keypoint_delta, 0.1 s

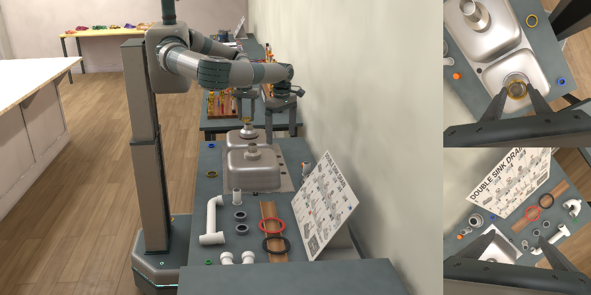R 210 625 1446, 0 100 0, -77 0 -64, 119. L 103 751 2006, -1 100 0, -94 -1 34, 56. Base. Camera 984, -2 42 91, 100 4 0

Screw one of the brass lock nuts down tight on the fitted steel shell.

R500500500 L509522515511500494494499508 B500500500
